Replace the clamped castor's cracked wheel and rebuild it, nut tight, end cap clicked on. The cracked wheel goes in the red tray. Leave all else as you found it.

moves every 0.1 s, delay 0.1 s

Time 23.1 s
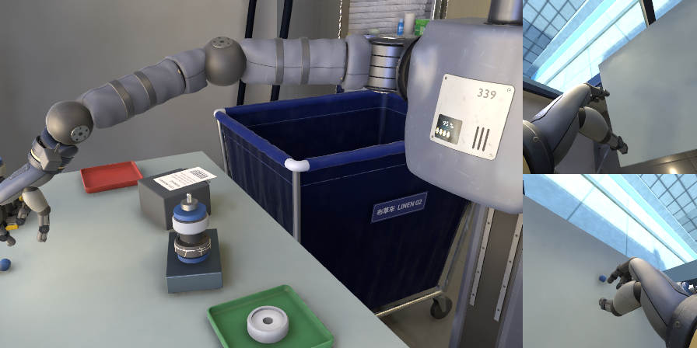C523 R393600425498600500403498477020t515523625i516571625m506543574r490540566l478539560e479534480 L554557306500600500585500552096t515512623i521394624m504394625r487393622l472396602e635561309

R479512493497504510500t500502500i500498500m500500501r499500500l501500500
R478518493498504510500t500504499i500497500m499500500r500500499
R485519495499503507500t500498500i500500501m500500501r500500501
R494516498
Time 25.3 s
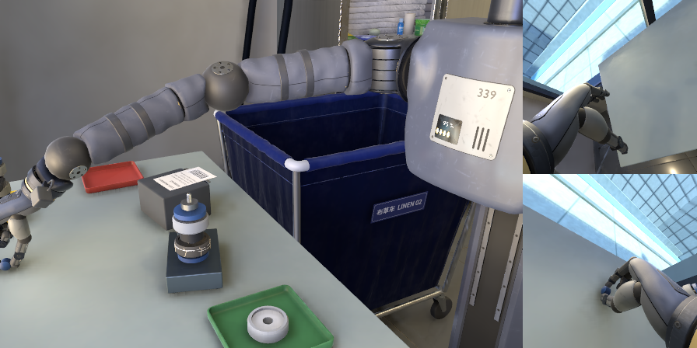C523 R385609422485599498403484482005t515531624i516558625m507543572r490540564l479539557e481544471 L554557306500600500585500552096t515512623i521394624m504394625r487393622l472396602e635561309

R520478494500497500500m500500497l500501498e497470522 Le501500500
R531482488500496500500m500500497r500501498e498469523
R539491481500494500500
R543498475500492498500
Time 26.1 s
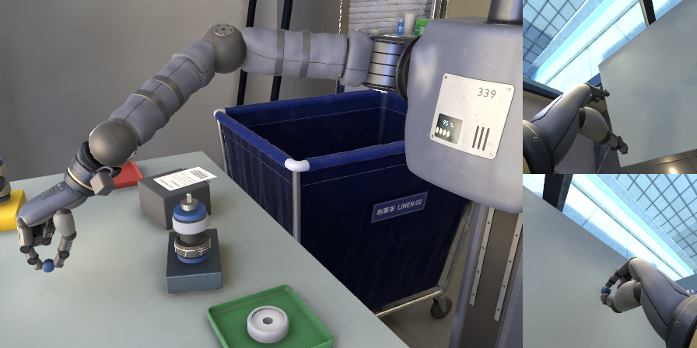C523 R416601406491599497407490465005t515531624i516559626m507544566r490542559l478540554e480527482 L554557306500600500585500552096t515512623i521394624m504394625r487393622l472396602e635561309

R529513481502494495500t501506499i501494498m500501499r500501499
R517519489502496495500t501507499i501493498
R508518495502498494500t501504499i501496499
R501513499t500505499m500499501r500499501l501499501
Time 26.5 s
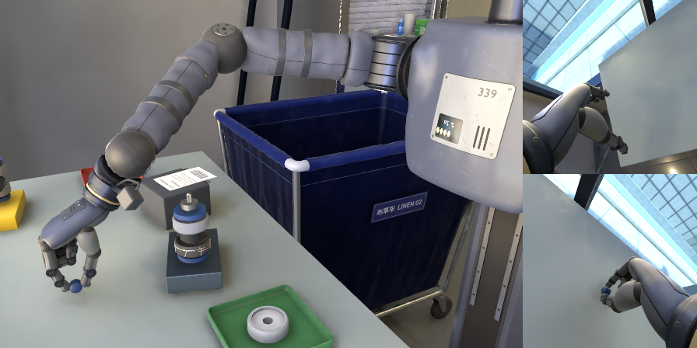C523 R425607400497600499409497459006t515531625i516559626m507545566r490543558l478541553e480527479 L554557306500600500585500552096t515512623i521394624m504394625r487393622l472396602e635560309

R499508500501500498500m500499502
R500504500r500499502
R500501500
hold
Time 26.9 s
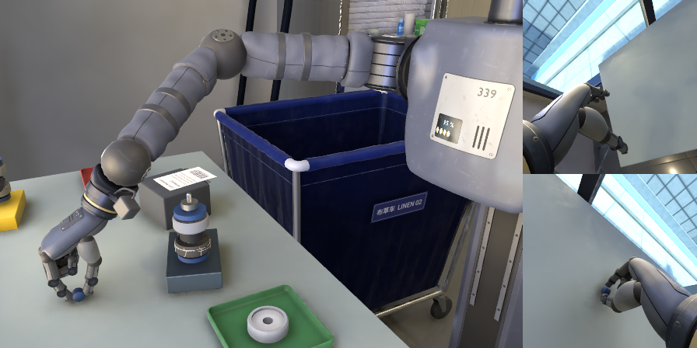C523 R425610400500600500409500459006t515531625i516559626m507544567r490541560l479540554e480530477 L554557306500600500585500552096t515512623i521394624m504394625r487393622l472396602e635560309

hold
Rt500504499i500497499l500500501
Rt500501500i500499500l500500501
Rt500499500i500501500l500500499
Rt500498500i500502500l500500499
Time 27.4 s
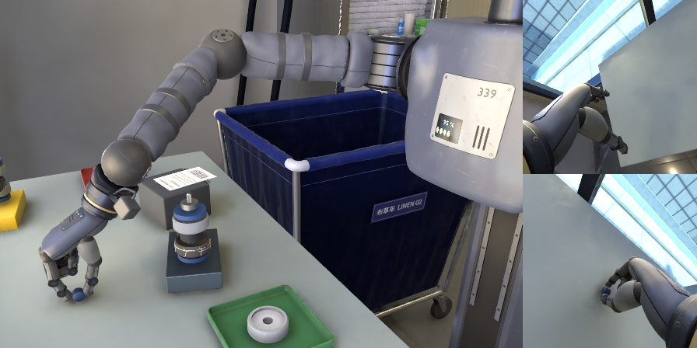C523 R425610400500600500409500459006t515530625i516560626m507544567r490541560l479540555e480530477 L554557306500600500585500552096t515512623i521394624m504394625r487393622l472396602e635560309

Rt500496500i500503500
Rt500496500i499505500
Rt500494500i499509500m500500502r500500502l500500502
Rt500497500m500501503
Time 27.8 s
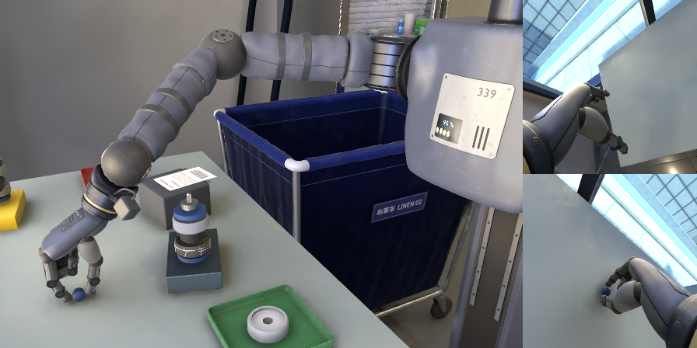C523 R425610400500600500409500459013t515526625i516564626m507544568r490541560l479540554e480530477 L554557306500600500585500552096t515512623i521394624m504394625r487393622l472396602e635560309

Ri500504500m499501503r499500503
Rm499500502l500500502
Rm500500502r500500502
Rm500500502r500500502l500500502
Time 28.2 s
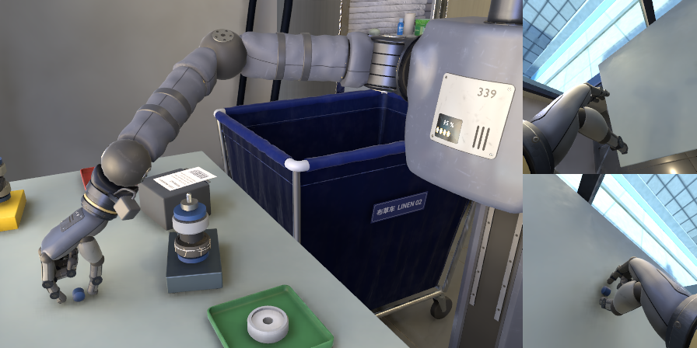C523 R425610400500600500409500459018t515524625i515570626m506544572r490541564l478540557e480530477 L554557306500600500585500552096t515512623i521394624m504394625r487393622l472396602e635560309

Rm500500502l500500502
R500499500501500501500r500499501
R500499500503500502500m500500501r500499501
R501499499506500503500m500500501l501499501
R501500498510500504500
